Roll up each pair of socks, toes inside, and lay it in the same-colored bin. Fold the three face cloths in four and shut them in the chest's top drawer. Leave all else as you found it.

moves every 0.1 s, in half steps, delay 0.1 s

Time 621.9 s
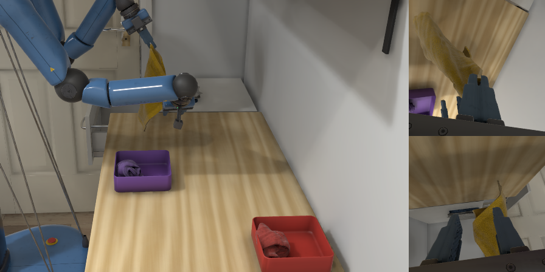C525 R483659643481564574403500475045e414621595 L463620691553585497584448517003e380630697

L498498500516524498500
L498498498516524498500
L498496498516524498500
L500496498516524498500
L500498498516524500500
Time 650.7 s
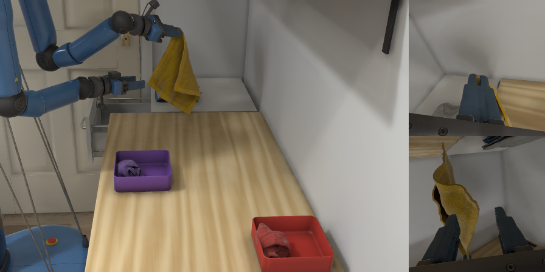C525 R451655701578508562438501578048e369634595 L486609708580526554540544420003e371632695

R526502499505514495500 L517500492
R524502499504512497500 L517500490
R524502501504512497500 L517498490
R518502500502510496500 L513498492
R512500499502508496497 L509500495
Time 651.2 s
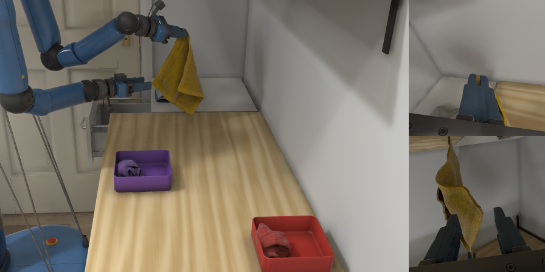C525 R457655701585503553447500585048e372633600 L491609706580526554540544420003e375631694

R506500499
hold
R500500500 L500498500
hold
hold
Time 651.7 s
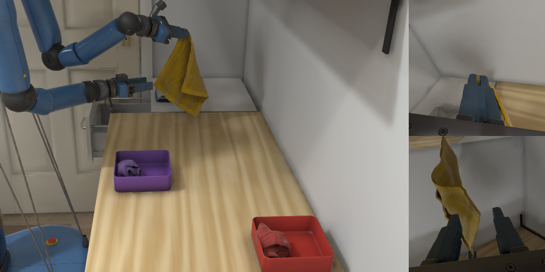C525 R458655701586501551449500586045e373633602 L492609706580526554540544420003e376631693

hold
hold
hold
hold
hold
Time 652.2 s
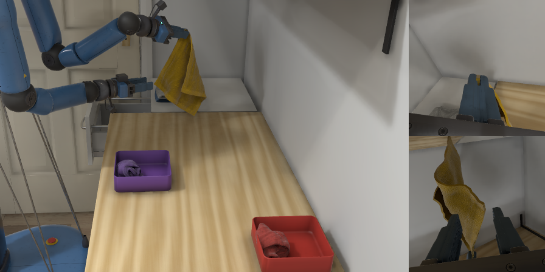C525 R458655701586501551449500586045e373633602 L492609706580526554540544420003e376631693

hold
hold
hold
hold
hold
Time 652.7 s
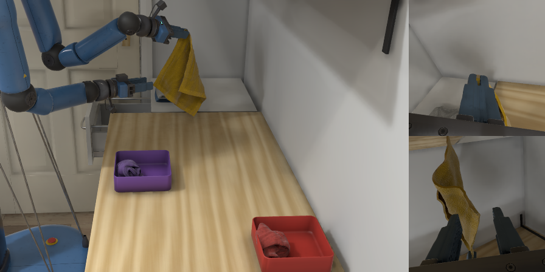C525 R458655701586501551449500586045e373633602 L492609706580526554540544420003e376631693

hold
hold
hold
hold
hold
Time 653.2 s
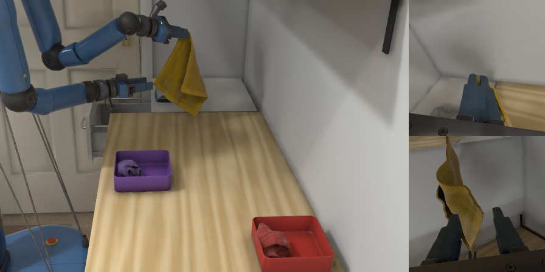C525 R458655701586501551449500586045e373633602 L492609706580526554540544420003e376631693

hold
hold
hold
hold
hold
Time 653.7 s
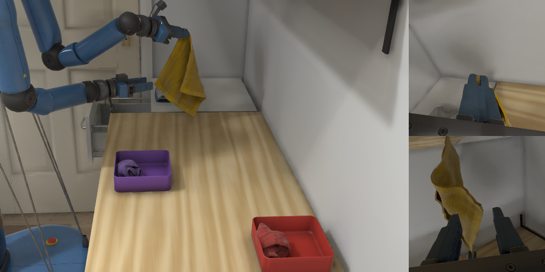C525 R458655701586501551449500586045e373633602 L492609706580526554540544420003e376631693

hold
hold
hold
hold
hold
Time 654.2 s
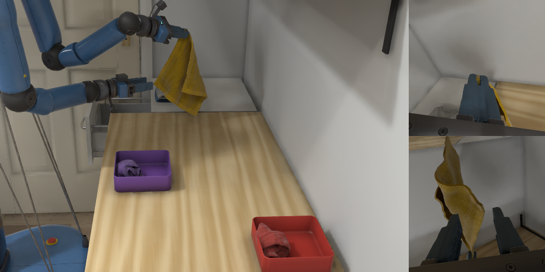C525 R458655701586501551449500586045e373633602 L492609706580526554540544420003e376631693

hold
hold
hold
hold
hold
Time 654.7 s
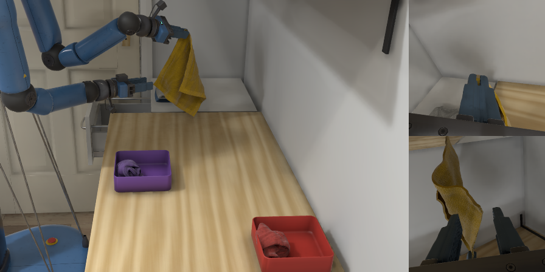C525 R458655701586501551449500586045e373633602 L492609706580526554540544420003e376631693

hold
R506500503
R511500507
R519500512
R522500515500500500497
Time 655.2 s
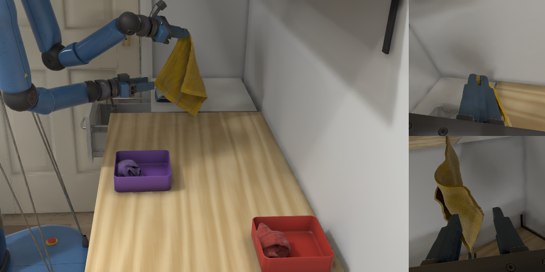C525 R460656702586501551449500586045e374633604 L492609706580526554540544420003e376631693

R524500517
R524502517
R526500517
R524500515
R519498512
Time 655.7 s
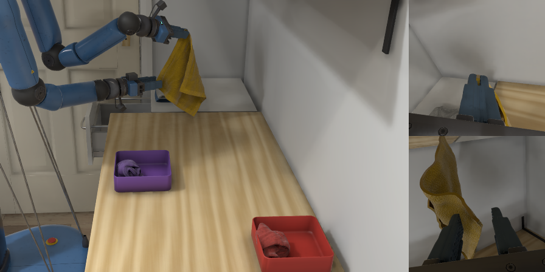C525 R468656707586501551449500586042e379631611 L492609706580526554540544420003e376631693

R513498510
R507500505
R502502500500500500497
hold
R498498500
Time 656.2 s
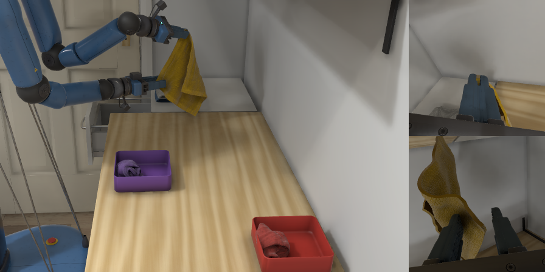C525 R470656708586501551449500586042e380631613 L492609706580526554540544420003e376631693

hold
hold
hold
hold
hold
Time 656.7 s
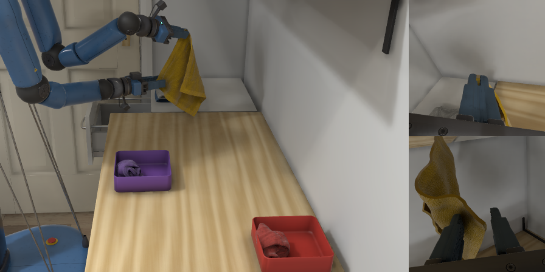C525 R469656709586501551449500586039e380631613 L492609706580526554540544420003e376631693

R501498504500500500487
R501498506500500500461
R501498506
hold
hold
hold
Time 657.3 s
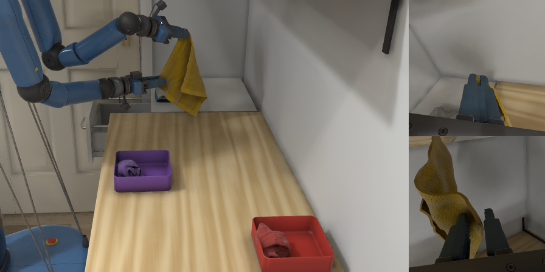C525 R470655710586501551449500586010e381630614 L492609706580526554540544420003e376631693

hold
hold
hold
hold
hold
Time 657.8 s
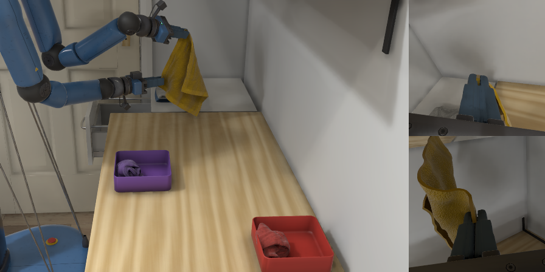C525 R470655710586501551449500586006e381630614 L492609706580526554540544420003e376631693

hold
hold
hold
hold
hold
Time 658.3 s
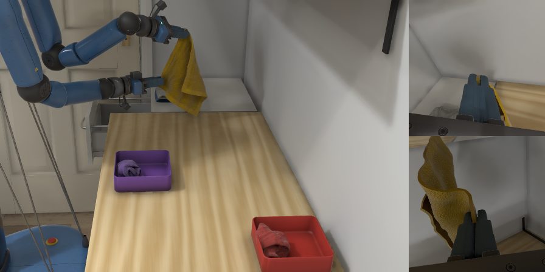C525 R470655710586501551449500586006e381630614 L492609706580526554540544420003e376631693

R500500498498500500500
R499500490496498501500 L498500500496496500500
R500498482492496501500 L496500500490494499500
R499498472488494501500 L496500500484492498500
R498498464484494500500 L494500499480488498500
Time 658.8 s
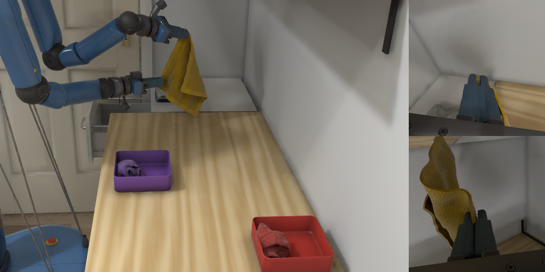C525 R470655707585504552447504585006e379632609 L491609706579528555543539419003e377631693

R499494460482492500500 L492500499480488500500
R499494462482492502500 L490500501478488497500
R498494464482492502500 L490502501478488497500
R496492463482492500500 L490502501478488497500
R496492463482492500500 L488502501478486497500
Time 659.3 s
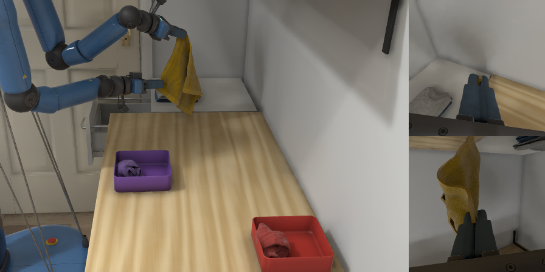C525 R469654696581515557441517579006e373633599 L489610706573538557552522418003e381630692

R496492465482490502500 L486504500478486497500
R496490465482490502500 L484504500478488497500
R494490465482492500500 L484504500478488497500
R494490467482492500500 L484504500478488497500
R496490467482492502500 L484506500478488497500
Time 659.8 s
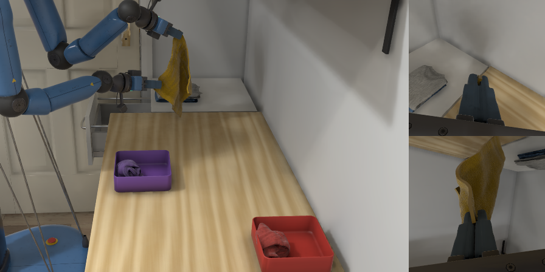C525 R468652686576525560435529570006e368634593 L485611706568548556562503422003e383629691

R494492469482490502500 L484506500478488497500
R492490469482490502500 L482506500478488497500
R494490469482492500500 L482508500478488497500
R494490469482492500500 L480508500478488497500
R492488471482492502500 L480508500478488497500
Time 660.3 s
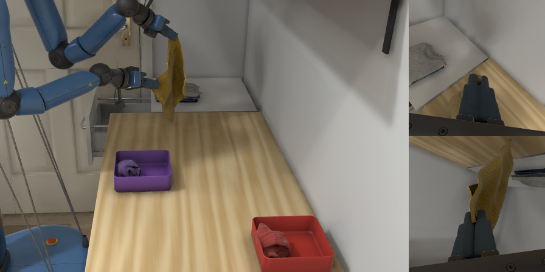C525 R467649677570537561429540558005e364634589 L480613706563558552571486431003e383629692

R491486473482492502500 L480508500478486497500
R493486473482492502500 L480510500478486497500
R494486471482492502500 L478510499478488497500
R493486475482492500500 L478510499478488497500
R493486477482492500500 L478510499478488497500
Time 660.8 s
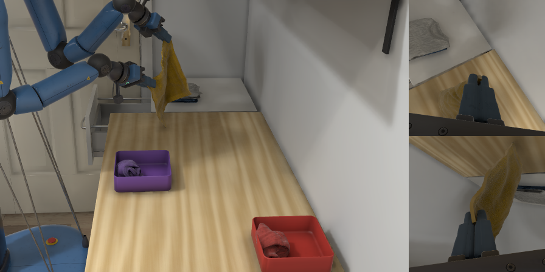C525 R464645669565548559424548545005e363634589 L474616706559567546578471444003e381630693

R493486477482492502500 L478510501478488497500
R493484477482492502500 L476512501478488497500
R493484479482492502500 L476514499478488497500
R490484481482492502500 L476514497478488497500
R490484481482492502500 L476512499478488497500
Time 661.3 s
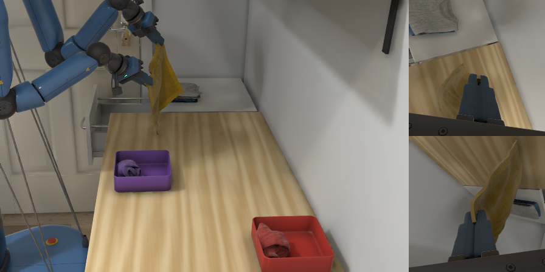C525 R462642664560558555421553531005e364634590 L468619705556573539582459459003e378631694

R492484483482492502500 L474514499478488499500
R492482485484492502500 L474514499478488497500
R489482489484490502500 L474514499478488497500
R489484491482490502500 L474516499478488497500
R489484491482492502500 L474516499478488497500
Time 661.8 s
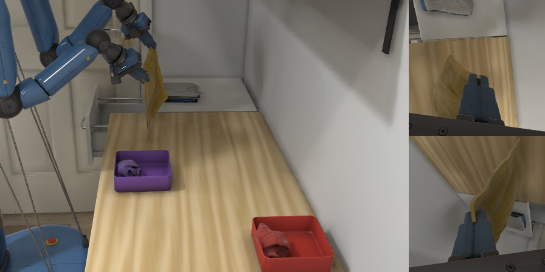C525 R460637659555568549418555515004e367634592 L461623705554579529584451478003e373632697

R489484493482492502500 L472516501478486497500
R489484493482492500500 L472518499478488499500
R489484493482492500500 L472518499478488497500
R489484495482492502500 L472518499478488497500
R490486497486494502500 L478514499482490498500
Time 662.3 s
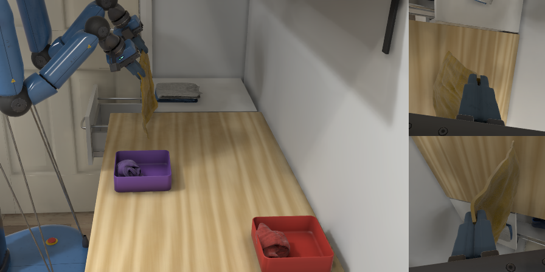C525 R456632657550577540417556497004e374634597 L453629705553583517584446501003e362634699

R492490497490496501500 L484510500488492499500
L492506499494496499500
hold
hold
hold
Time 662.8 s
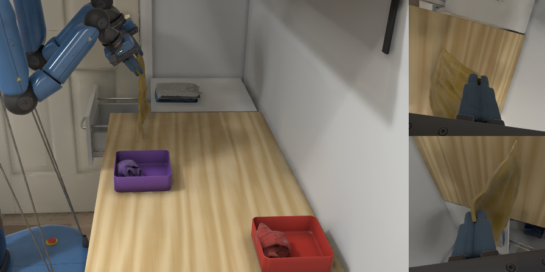C525 R455630656549579536417555491004e376633598 L450631705553584513583446509003e359634699

hold
hold
hold
hold
hold
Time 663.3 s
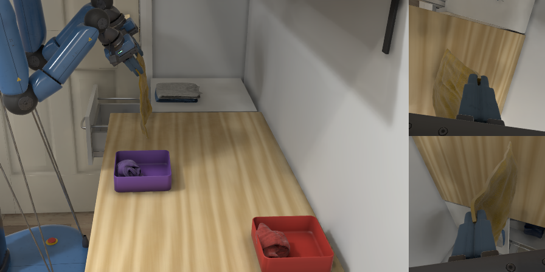C525 R455631656549579536417555491004e375633598 L450631705553584513583446509003e359634699

hold
hold
hold
hold
hold
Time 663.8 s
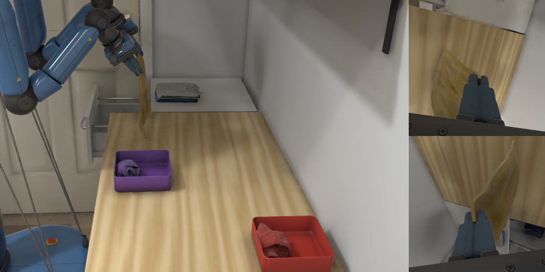C525 R455631656549579536417555491004e375633598 L450631705553584513583446509003e359634699

hold
hold
hold
hold
hold
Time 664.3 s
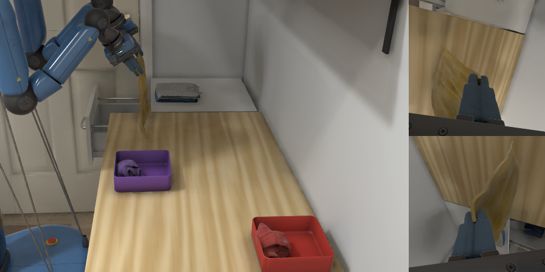C525 R455631656549579536417555491004e375633598 L450631705553584513583446509003e359634699

hold
hold
hold
hold
hold
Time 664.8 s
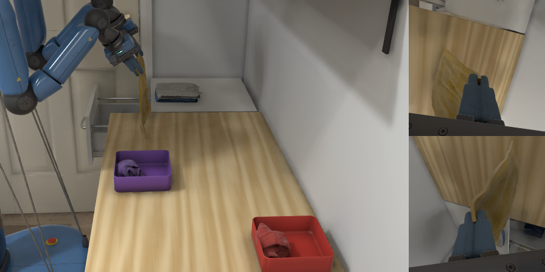C525 R455631656549579536417555491004e375633598 L450631705553584513583446509003e359634699

hold
R504506499504496502500 L504506502
R508514497508494503500 L508514503500500502500
R515522496511492505500 L513522506500500504500
R521528497513490506500 L519528506500500504500
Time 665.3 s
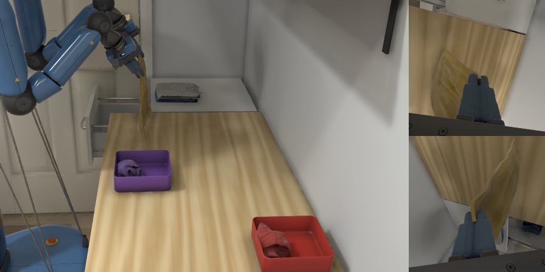C525 R457633656545578542416553491004e375633597 L452634705552585513584447509003e359634699

R524532499513492506500 L523532507500500504500
R526534501509494505500 L526534505500498504500
R528534501505496505500 L526536503498498504500
R530536502 L528536503498500504500
R530536504500500504500 L530536504500500504500
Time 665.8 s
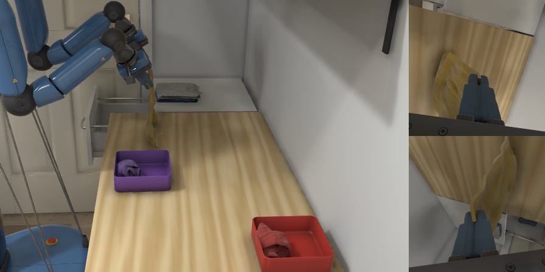C525 R465643656539577551414550490004e376633596 L459643707548587512586451509003e362633699

R530536504500500504500 L532534504500500504500
R532534502501500504500 L532534504500500504500
R534532502501500504500 L532534504500500504500
R534532504500500504500 L534532504500500504500
R534532504500500504500 L534532504500500504500
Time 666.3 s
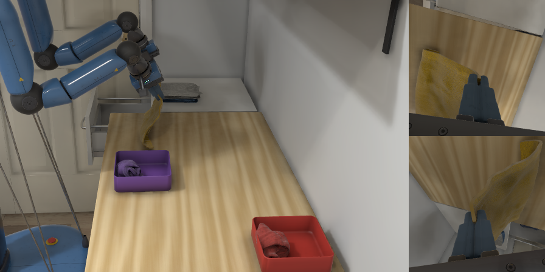C525 R474653657536578551412546490004e383632598 L468653708545589512588454509003e369633700

R534532504500500504500 L534530504500498504500
R536530502500500504500 L534530504499498506500
R536528502499500506500 L536530504499500506500
R536528504499500506500 L538528503500500504500
R538526505500500504500 L538526503500500504500
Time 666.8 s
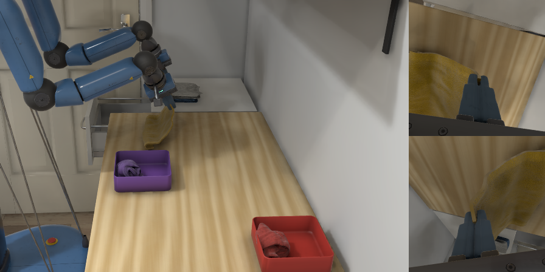C525 R484662658531580551410542490004e392630601 L479662709541591512590458510003e378631700

R538526503500500504500 L536524504499500506500
R538524503499500506500 L536524504499500506500
R538524505497500506500 L538524503499500506500
R540522505497500506500 L540524503499500506500
R540520503499500506500 L540520505499500506500
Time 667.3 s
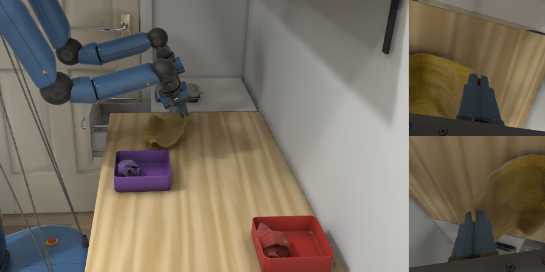C525 R495669659527582550408537489004e403626604 L489669710535593511593464510003e390627701

R532516502 L532516504500500504500
R522510501500502502500 L522510503
R510504501 L510504501500500502500
hold
hold
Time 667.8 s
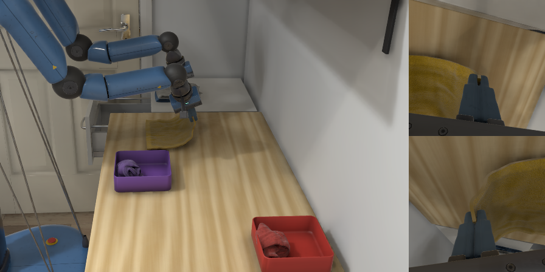C525 R500672660525583550407535490004e409623606 L495672711533594511593466510003e396624701

hold
hold
hold
R492498499 L492498497500500500500
R480498496500500498500 L480498496500500498500
R468498494499500496500 L468498494500500496500
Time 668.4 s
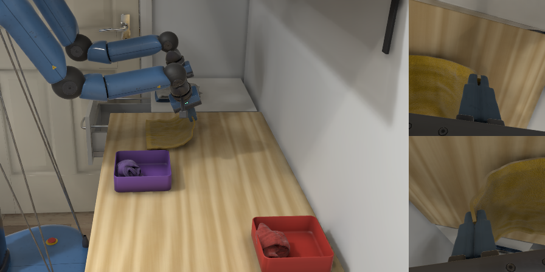C525 R500671660526583550407535490004e408623606 L494672710533594511593466510003e395624701

R461498493499500494500 L460498495501500494500
R459498493499502492500 L458498495501500492500
R458502495499502492500 L459500493501500494500
R458504495497500494500 L459504493501500494500
R461506493497500494500 L460508495501500492500
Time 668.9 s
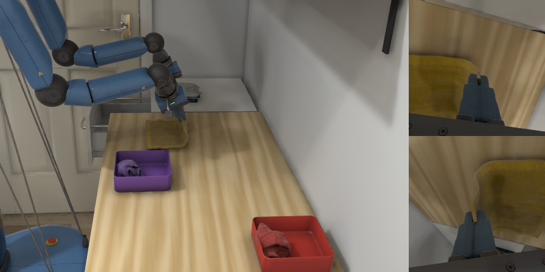C525 R488672658532582548409541490004e393630602 L483672709539591511591460509003e379630700

R463510493497502492500 L462510495501500492500
R462512495497502492500 L463512493501500492500
R463516493497502492500 L463514493501500492500
R463518493497504492500 L463518493501500492500
R465522494495504489500 L467520494499500492500
